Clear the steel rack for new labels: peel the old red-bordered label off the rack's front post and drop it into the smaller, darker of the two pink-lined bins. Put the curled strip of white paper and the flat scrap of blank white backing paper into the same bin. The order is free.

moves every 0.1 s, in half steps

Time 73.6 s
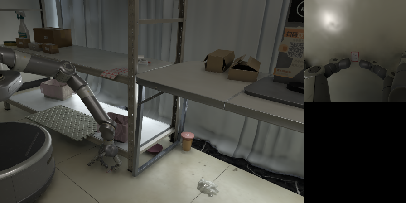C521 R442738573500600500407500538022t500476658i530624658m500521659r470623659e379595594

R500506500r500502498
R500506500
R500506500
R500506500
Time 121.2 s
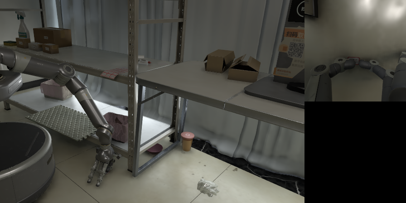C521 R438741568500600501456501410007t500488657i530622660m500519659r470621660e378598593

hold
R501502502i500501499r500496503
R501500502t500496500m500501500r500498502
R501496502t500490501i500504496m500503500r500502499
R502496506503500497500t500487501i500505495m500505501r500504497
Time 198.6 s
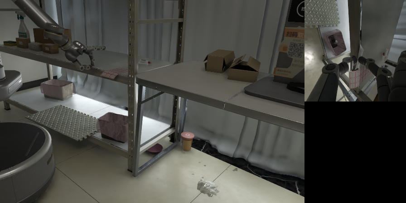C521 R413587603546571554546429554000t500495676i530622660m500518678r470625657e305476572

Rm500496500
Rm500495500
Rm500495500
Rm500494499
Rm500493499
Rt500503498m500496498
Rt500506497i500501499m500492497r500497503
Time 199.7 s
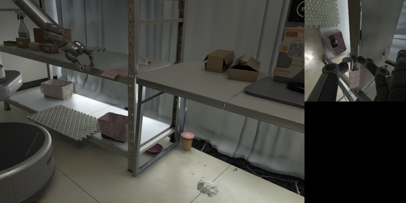C521 R413587603545571553546430554000t500493676i530614666m500516679r470616664e305476572

R489500487492496512500i500493505r500492506e497500497
R474504469487496518500i500495503r500492505e487502500
R456508450483494523500r500492505e479514523
R447518438481494528500i500496502r500492505e484520538
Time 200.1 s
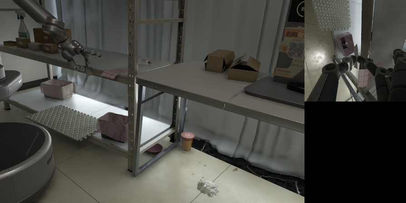C521 R406588594532582547553443563000t500493676i530608670m500515679r470606670e302477573

R445532437479494531500i500494504r500492505e504514528
R456550446483496528500i500493504r500493504e532504516
R475566462487498522500
R488576474490498519500i500498501
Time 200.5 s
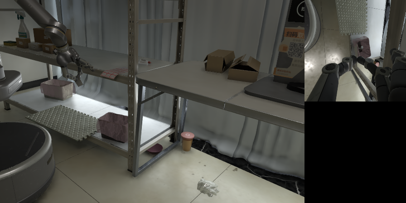C521 R398601584515592537560462570000t500493677i530601674m500515678r470599675e308478578

R496576484494500513500i500498501r500498501e576506510
R503574490496500508500
R505578492498500505500
R506590493499502503500r500499500e576548551
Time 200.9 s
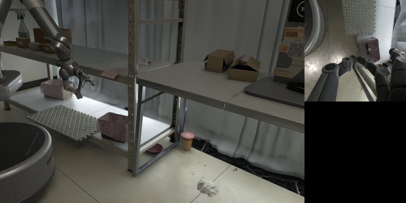C521 R398619582509593535562467571000t500493677i530599675m500515678r470598676e326483583

R509598495500504500500i500499500e580562556
R512602498500506496500r500499500e580572554
R518596504502510489500i500498500r500498501e566572552
R530582517503512480500i500497501e546564545
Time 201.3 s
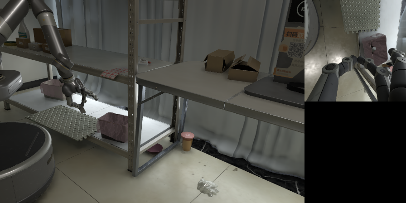C521 R402641582516592535565463567000t500493677i530597675m500515678r470596676e343497595

R538566528505514473500i500497501e531550531
R543546535505516468500
R547528540505514466500
R553516546504510471500e492540535
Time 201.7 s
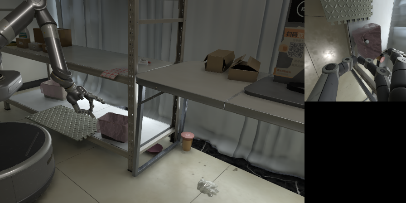C521 R412651591539585536561447559000t500493676i530595676m500515678r470595677e346509604

R561512554505508479500e496532525
R570508564504506488500e497526520
R576506572500504496500e501522515
R578506573499504498500e508520510
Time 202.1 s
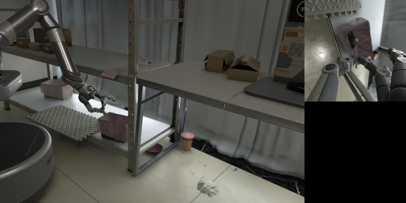C521 R428653605546582535560442555000t500493676i530595676m500515678r470595677e347515608

R577510570499504498500e515524507
R572518563499504498500
R560532552
R538546535501502497500
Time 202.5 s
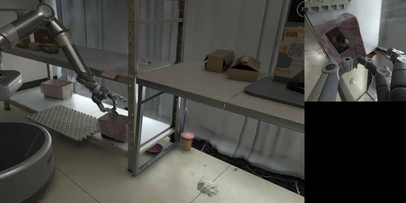C521 R442659618547582534561442554000t500493676i530595676m500515678r470595677e353522609

R518552519e510556522
R507546508e505550519
R504532505e503536514
R503516503
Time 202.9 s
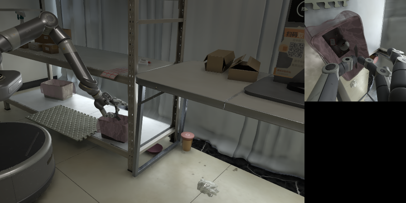C521 R444668620548581534561442553000t500493676i530595676m500515678r470595677e355532612

hold
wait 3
Rt500509496i500501500m500486495r500501499
Rt500501498i500510495m500493497r500510494
Rt500489499i500517491m500502499r500523486
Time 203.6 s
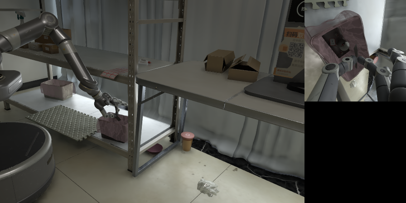C521 R444668620548581534561441553000t500493676i530598675m500515678r470597675e355533613

Rt500482500i500525483m500508500r500522487
Rt500482500i500518487r500516489
Rt500489500i500513490r500510492
hold
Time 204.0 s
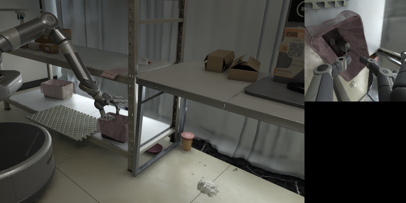C521 R444668620548581534561441553023t500476676i530622659m500522678r470619662e355533613

Rt500499500r500505496
Rr500504496
hold
hold
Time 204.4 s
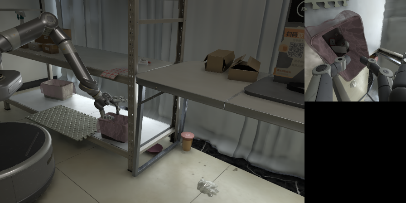C521 R444668620548581534561441553025t500475676i530625657m500523678r470623658e355533613

hold
hold
hold
R495478493t500497500m500503500
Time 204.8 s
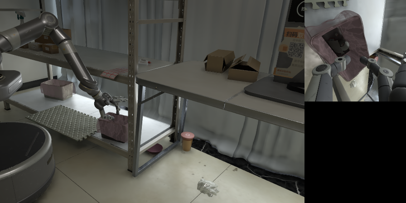C521 R444668620548581534561441553025t500475676i530625657m500523678r470625657e355533613

R487454483t500489500m500511500
R474438471t500488500m500512500
R463438456e470436483
R449450444e466448489
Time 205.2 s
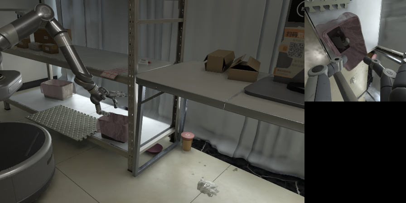C521 R439656613548581534561441553046t500464676i530625657m500534679r470625657e351521609

R437468438
R433476433
R434476431e481468488
R435478433499500503500e482470487
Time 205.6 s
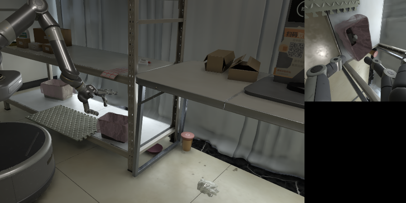C521 R424650598548581534561441553050t500462676i530625657m500535679r470625657e345512607

R436478436498498505500e489466481
R448480445493496515500
R458484456491496527500
R461484457490494531500
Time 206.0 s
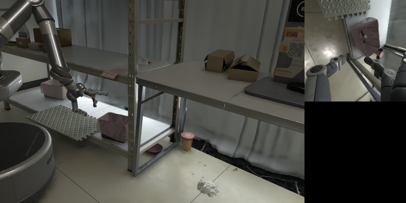C521 R412645586539587532566450557050t500462676i530625657m500535679r470625656e345502599

R459482453490492531500e511454449
R465484457493492528500e508472465
R472488465496494523500e511480472
R485492478
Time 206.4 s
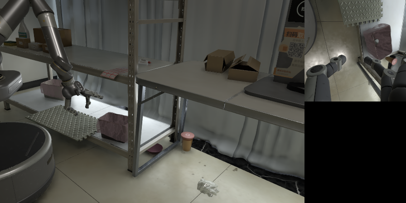C521 R404642578521593529570465562050t500462676i530625657m500535679r470625656e347495590

R495498493
R500502500499500503500
hold
hold
